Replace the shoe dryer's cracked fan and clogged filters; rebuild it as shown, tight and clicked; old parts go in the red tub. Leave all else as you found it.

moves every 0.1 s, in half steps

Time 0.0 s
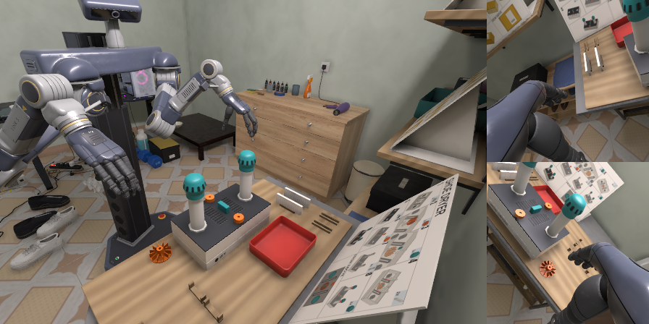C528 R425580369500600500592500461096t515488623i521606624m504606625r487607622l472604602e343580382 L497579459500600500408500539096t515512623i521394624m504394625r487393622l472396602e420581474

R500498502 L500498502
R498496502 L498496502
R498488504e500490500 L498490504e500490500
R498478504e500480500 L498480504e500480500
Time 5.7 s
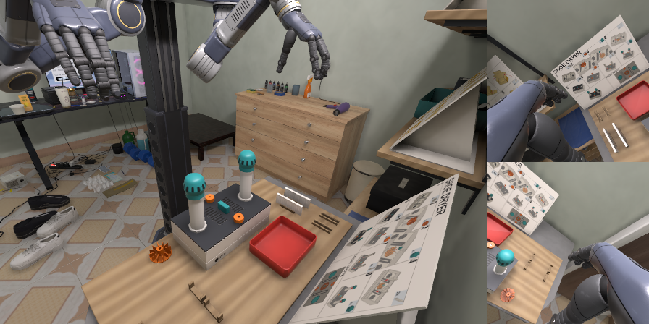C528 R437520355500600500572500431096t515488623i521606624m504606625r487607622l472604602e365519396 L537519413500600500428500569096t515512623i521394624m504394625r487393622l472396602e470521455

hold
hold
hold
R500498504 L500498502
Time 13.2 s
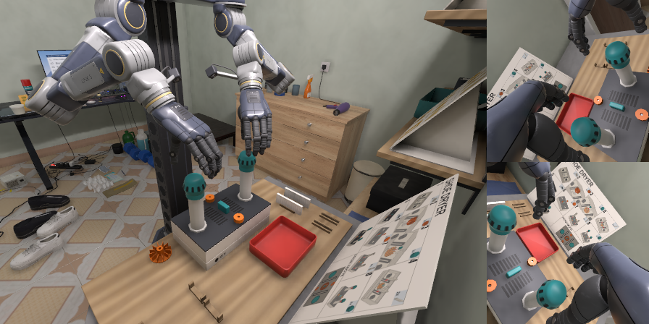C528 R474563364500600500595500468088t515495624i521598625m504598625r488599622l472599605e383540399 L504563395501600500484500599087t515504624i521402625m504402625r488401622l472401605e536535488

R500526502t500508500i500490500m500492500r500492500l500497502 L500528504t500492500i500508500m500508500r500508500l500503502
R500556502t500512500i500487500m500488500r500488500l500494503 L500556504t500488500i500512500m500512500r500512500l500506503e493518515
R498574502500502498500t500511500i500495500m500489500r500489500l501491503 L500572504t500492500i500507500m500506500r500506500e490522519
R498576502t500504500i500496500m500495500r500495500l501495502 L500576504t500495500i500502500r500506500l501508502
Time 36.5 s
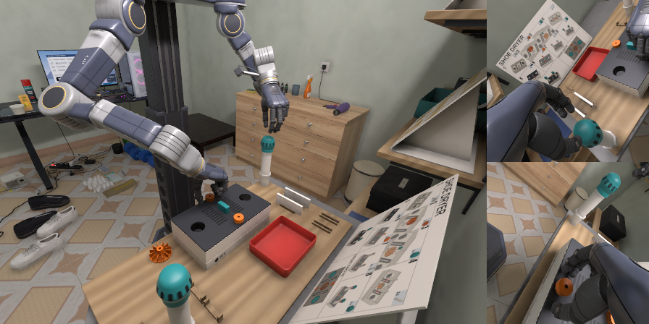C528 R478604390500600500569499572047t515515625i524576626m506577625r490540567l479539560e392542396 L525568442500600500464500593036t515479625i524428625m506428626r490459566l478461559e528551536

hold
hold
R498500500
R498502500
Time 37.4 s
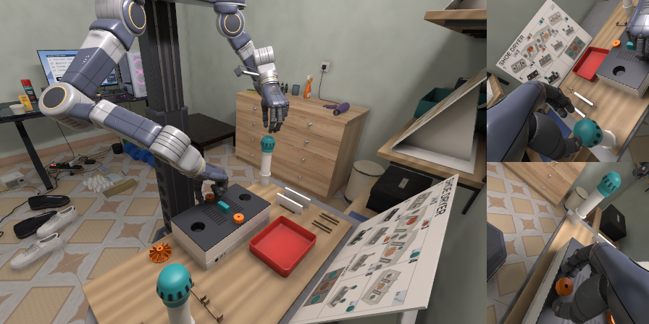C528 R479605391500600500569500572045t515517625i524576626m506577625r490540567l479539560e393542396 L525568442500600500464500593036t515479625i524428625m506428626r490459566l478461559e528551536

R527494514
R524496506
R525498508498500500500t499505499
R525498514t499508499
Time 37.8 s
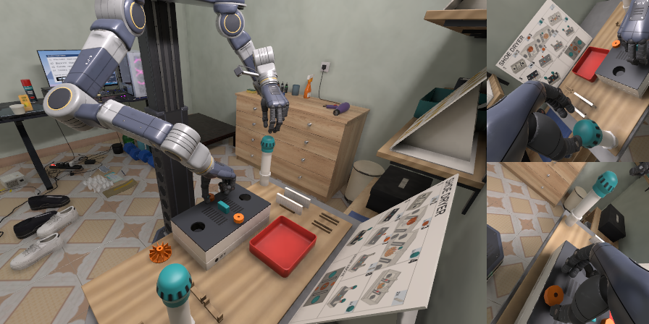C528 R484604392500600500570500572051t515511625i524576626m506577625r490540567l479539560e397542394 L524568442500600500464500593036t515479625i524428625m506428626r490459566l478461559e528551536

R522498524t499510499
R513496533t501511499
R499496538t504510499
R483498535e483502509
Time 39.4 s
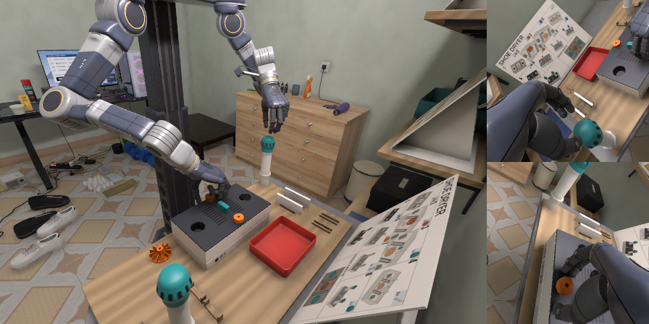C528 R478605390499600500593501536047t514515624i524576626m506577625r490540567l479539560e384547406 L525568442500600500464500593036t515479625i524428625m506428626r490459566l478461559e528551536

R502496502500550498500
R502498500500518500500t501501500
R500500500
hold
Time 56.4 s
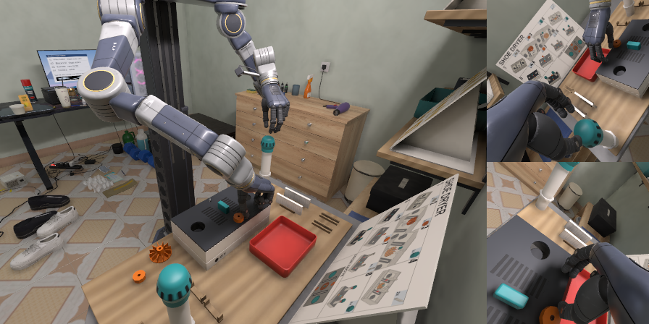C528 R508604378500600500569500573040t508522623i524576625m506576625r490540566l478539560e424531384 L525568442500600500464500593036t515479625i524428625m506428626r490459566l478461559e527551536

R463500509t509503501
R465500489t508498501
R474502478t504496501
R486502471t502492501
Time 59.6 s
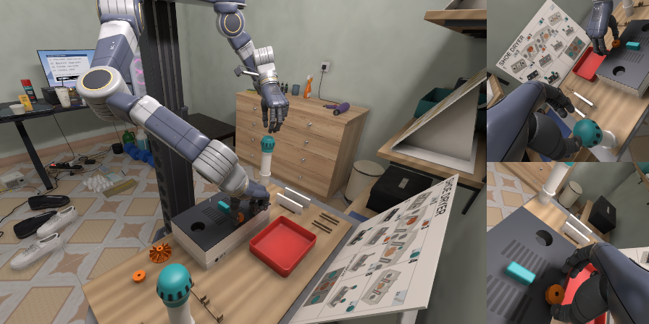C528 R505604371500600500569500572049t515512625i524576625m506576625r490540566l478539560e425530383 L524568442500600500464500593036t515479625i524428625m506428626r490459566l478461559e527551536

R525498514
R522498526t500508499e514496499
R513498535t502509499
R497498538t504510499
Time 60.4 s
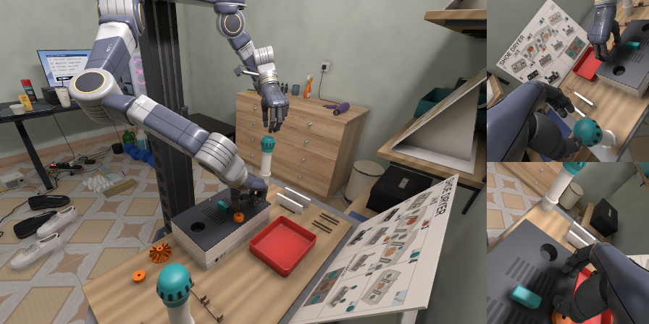C528 R503604378500600500569500572037t518524623i524576625m506576625r490540566l478539560e420532384 L524568442500600500464500593036t515479625i524428625m506428626r490459566l478461559e528551536

R480500478t499495501
R490500473t497492501
R500500470t494490501
R512500473t493491501
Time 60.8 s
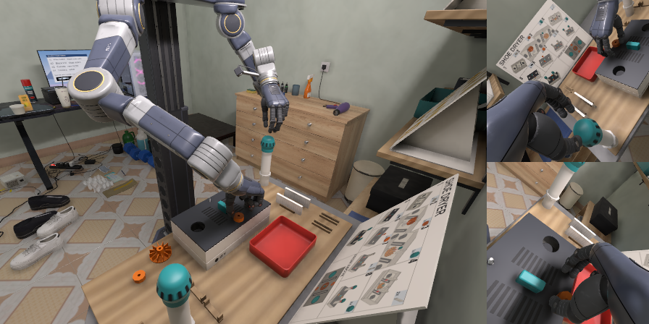C528 R502604374499600501569500572041t522520624i524576625m506576625r490540566l478539560e420531383 L524568442500600500464500593036t515479625i524428625m506428626r490459566l478461559e528551536

R522498478t490493501
R529498494t490499500
R530498504t493503499
R518498497t497504499
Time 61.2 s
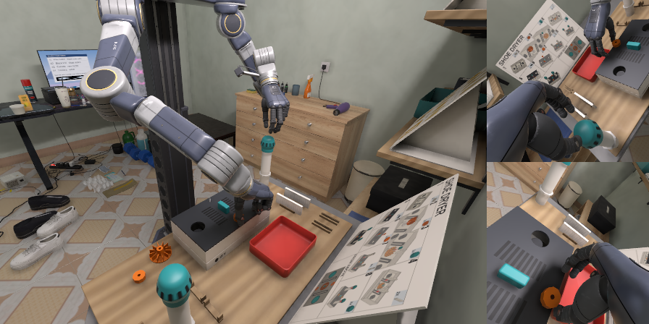C528 R508604371500600500569500572048t511513624i524576625m506576625r490540566l478539560e427530383 L525568442500600500464500593036t515479625i524428625m506428626r490459566l478461559e528551536

R507496487t501504500
R487496485t504503500
R469498490e481496492
R460502501t503501500
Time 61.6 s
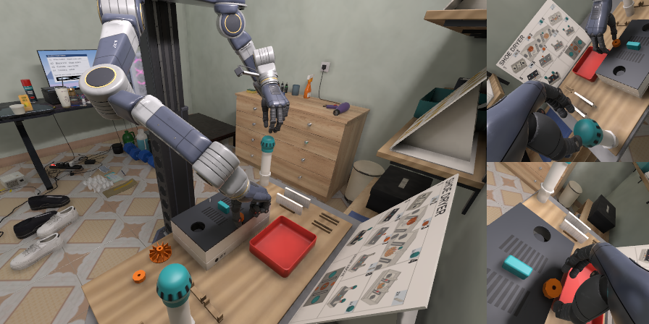C528 R504604368500600500569500572044t514517624i524576625m506576625r490540566l478539560e426529383 L525568442500600500464500593036t515479625i524428625m506428626r490459566l478461559e528551536

R461502509500508500500
R473504508500544502500
R490502503498582502500e413522513
R498498502498590500500e421516514
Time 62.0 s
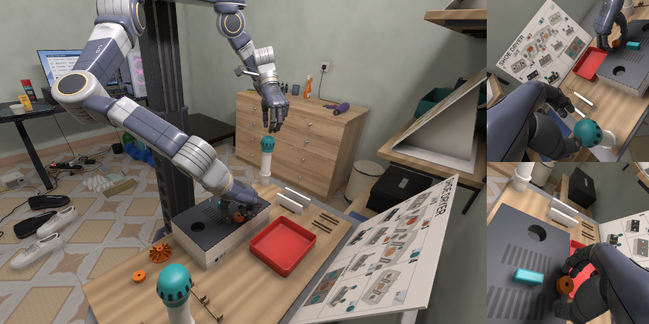C528 R500605369499600499592501539044t515517624i524576625m506576625r490540566l478539560e411533384 L525568442500600500464500593036t515479625i524428625m506428626r490459566l478461559e527551536

R500496504500584498500e440522521
R502498504502580498500e459544541
R502498504500576500500e476552552
R500498502500576500500
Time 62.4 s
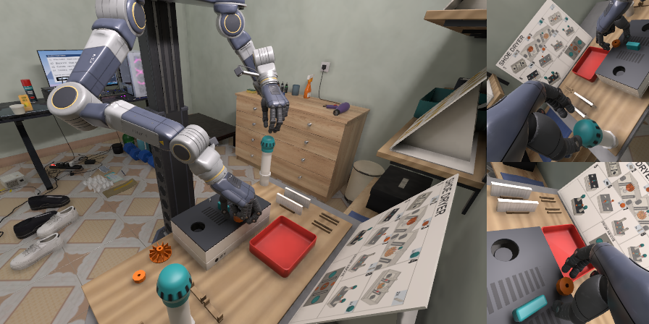C528 R500604369499600500598501481044t515517624i524576625m506576625r490540566l478539560e400541392 L525568442500600500464500593036t515479625i524428625m506428626r490459566l478461559e528551536

R500500502500578500500
R500500502498584500500
R500500502498588502500
R496500500500562502500
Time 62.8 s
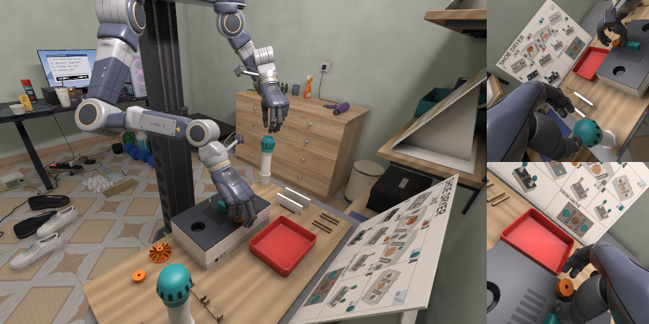C528 R500604369501600501570500428044t515517624i524576625m506576625r490540566l478539560e404553406 L525568442500600500464500593036t515479625i524428625m506428626r490459566l478461559e527551536

R496502502500526502500
hold
hold
hold
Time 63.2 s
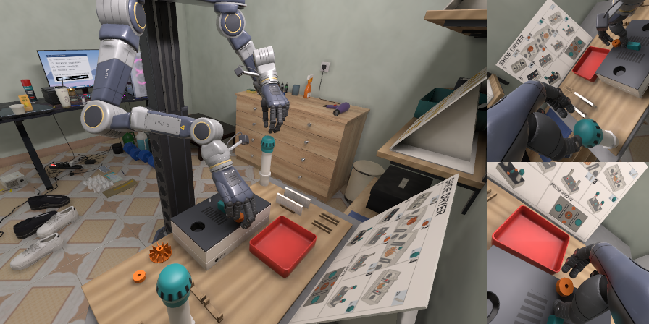C528 R500604369500600501566500425044t515518624i524576625m506576625r490540566l478539560e406554408 L525568442500600500464500593036t515479625i524428625m506428626r490459566l478461559e527551536

hold
hold
R498500502
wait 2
R498498502498498500500t500504500i500495500m501495500
R498494502498496500500
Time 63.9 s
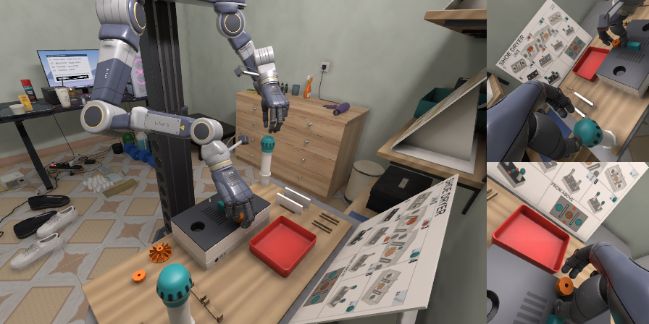C528 R500604369500600500566500425039t515520624i524573625m506573625r490540566l478539560e406554408 L525568442500600500464500593036t515479625i524428625m506428626r490459566l478461559e527551536

R498494502498496500500t500504500i500495500m500495500
R498498502500496500500t500504500i500496500m500495500
R498500502500494500500i500496500m500495500
R498498500500494500500t500504500i500496500m500495500
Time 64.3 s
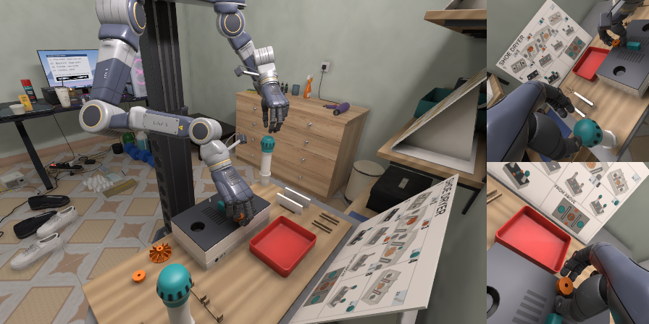C528 R500604369500600500569500428029t515524624i524568625m507567625r490540566l478539560e405554408 L525568442500600500464500593036t515479625i524428625m506428626r490459566l478461559e527551536

R498498500500488498500t500504500i500496500m500495500
R500498502500476498500t500504500i500496500m500495500e488486479
R500498502500452500500t500504500i500495500m500501500
R498500504500428500500t500499500i500495500m500501500
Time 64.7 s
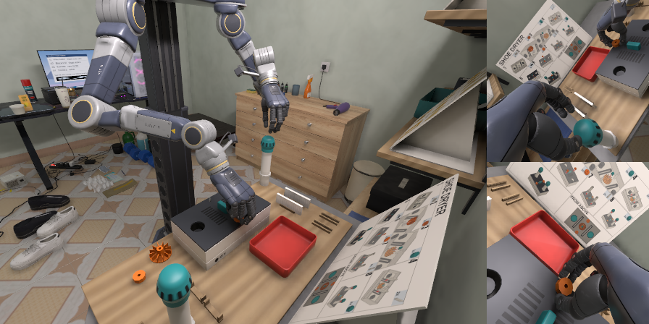C528 R500604369500600500586500450023t516527625i524564626m506565626r490540566l478539560e402551403 L525568442500600500464500593036t515479625i524428625m506428626r490459566l478461559e527551536

R498500502500420500500t499502499i499500499m500497499
R496500500500422500500t500508498i499497499m500493498r500500499l501500499
R496498502502424500500t501515496i499493498m499491497r500500497l501500497
R498498502502424500500t501517496i499490497m499491497
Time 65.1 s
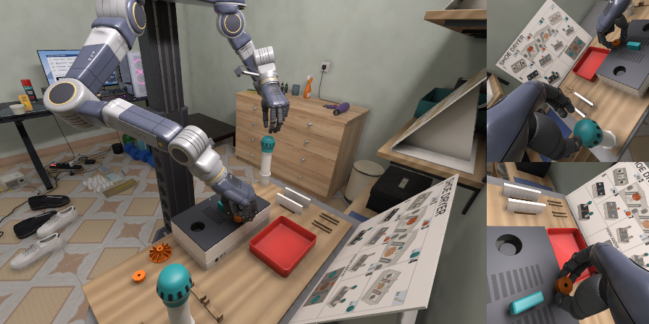C528 R500604369499600500600501505020t516529624i524565626m506563625r490540564l479539558e401538390 L525568442500600500464500593036t515479625i524428625m506428626r490459566l478461559e527551536

R498498504500422500500t501515496i498489497r500500497l501500497
R498498504500416498500m500492497r500500497l501500497
R498498502502408500500
R500498502502404500500r500500497l500500498
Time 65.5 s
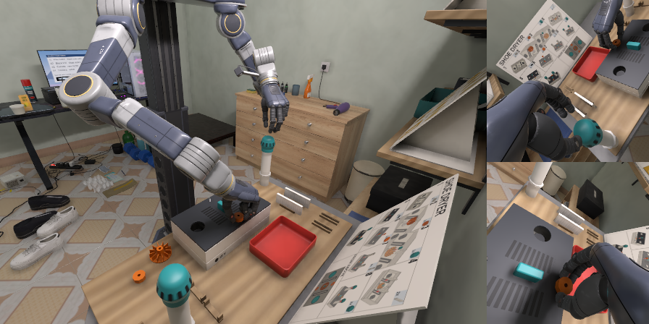C528 R500604369500600500576500565020t515529624i524564626m506563625r490540560l479539555e414534385 L525568442500600500464500593036t515479625i524428625m506428626r490459566l478461559e527551536

R500498504502404500500
R498494504500432500500r500501497l500501498
R498490504500472500500t501513496i499491497m500493497l500501498e540478497
R498492504500494500500
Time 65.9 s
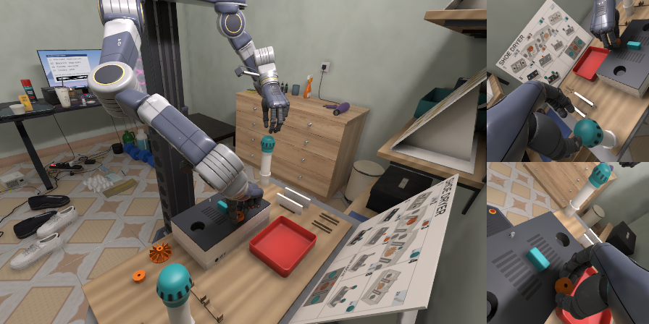C528 R500603369500600500545500589020t515529624i524564625m506562625r490541557l479540552e431528383 L525568442500600500464500593036t515479625i524428625m506428626r490459566l478461559e527551536

Rt501510497i499493498m500495498r499501499l500501499
Ri499494498
Rr500501499l500501499
Rr500501499l500501499
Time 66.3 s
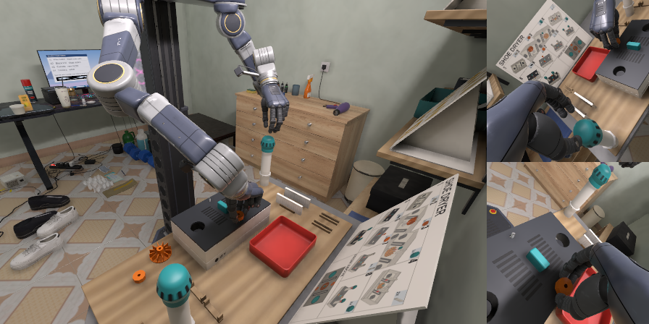C528 R500603369500600500545500589020t515528624i524563625m506562625r490542556l478541551e431527383 L525568442500600500464500593036t515479625i524428625m506428626r490459566l478461559e527551536

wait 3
R498496502
hold
R498498502
hold
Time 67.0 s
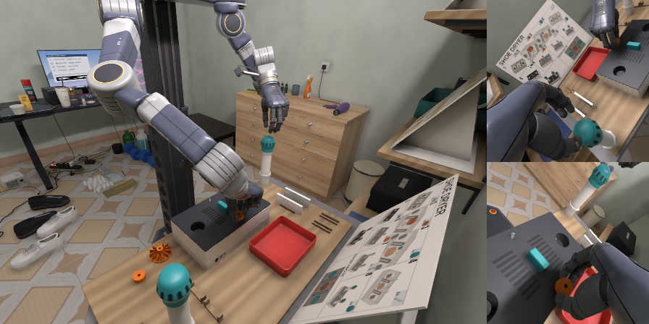C528 R500603369500600500545500589020t515528624i524563625m506562625r490542556l478542551e431527383 L525568442500600500464500593036t515479625i524428625m506428626r490459566l478461559e527551536

R498496502 L494496494500504500500
R498488502 L480490470500514500500
R488480499500504500500 L466486443500524500500
R459478489500516500500 L456488424500530500500e549472418
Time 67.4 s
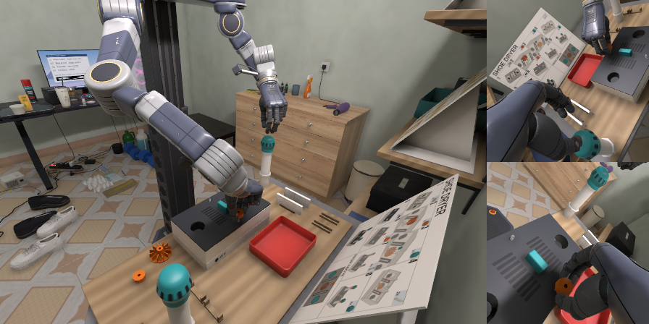C528 R499600369500600500546500589020t515528624i524563625m506562625r490542556l478542551e429527382 L521566435499600500473500596036t515479625i524428625m506428626r490459566l478461559e532549529

R429482478500528500500 L448490416500532500500e543468411
R408486473500532500500r500501500 L447492414500532500500e531468410
R398490470500534500500 L447494414498530500500e521468411
R396494470500534500500t502512497 L448498416498530500500e513466413
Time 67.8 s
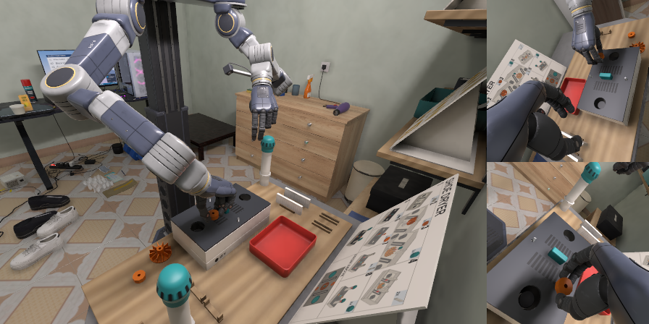C528 R481598363500600500565500576020t515528624i524563625m506562625r490543556l478542551e405530383 L510565416500600501497499600036t515479625i524428625m506428626r490459566l478461559e540541509

R400496470500534500500t502514496i499493498m500494498 L450500416498532500500
R400498472502534500500t502515496i499492498e417506534 L452502416498532500500
R400500470502534500500t502516495m500493497e425504534 L452512418498534500500
R400502470500536500500t501514496m500494497e431506539 L454526420498536500500
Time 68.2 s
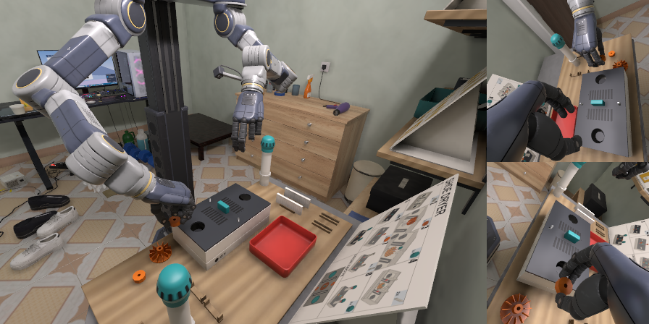C528 R462597357501600500581499559020t515529624i524564625m506562625r490543556l478542551e385532390 L500565399500600501518499598036t515479625i524428625m506428626r490459566l478461559e539534490

R400508472500538502500e438508543 L458542426498540502500
R402520472500540502500t501511497i499494498m499495498e450512546 L465560439498542502500
R414538475500542500500t501513497i499493498m499494498e464518545 L474576452496542500500
R439564483500542500500t501511497i499494498m500495498 L484590469496538500500
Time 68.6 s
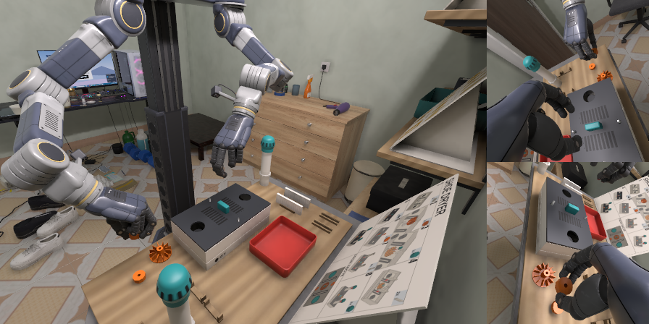C528 R438603349501600500596499529020t515529624i524564625m506562625r490543556l478542551e373535401 L490578383500600501551499586036t515479625i524428625m506428626r490459566l478461559e531531477

R465582491500538502500 L493594483498534500500
R486584499500532502500t501512497i498493498 L498586496498530500500
R496572502498524502500t501514496i498492498m500494498 L502566500498522500500
R500548502498514500500t502516496m499493498 L502534504
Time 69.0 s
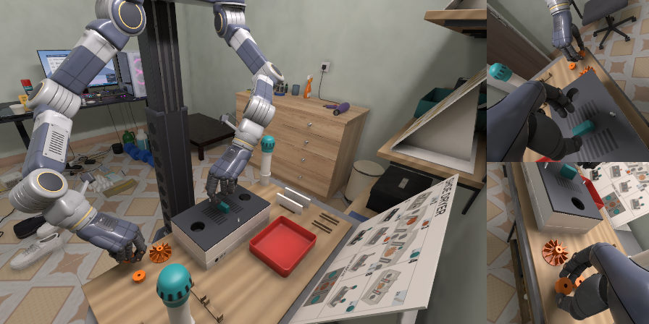C528 R433620347500600500600500504020t515528624i524564625m506562625r490543556l478542551e376543408 L489596379500600501569500573036t515479625i524428625m506428626r490459566l478461559e522534472

R500524502i499491497m499493497 L502510506
R500508504t501512497i499493498m500494498
Rt501510497m500495498 L502498504500500500500
Rt501511497i499494498
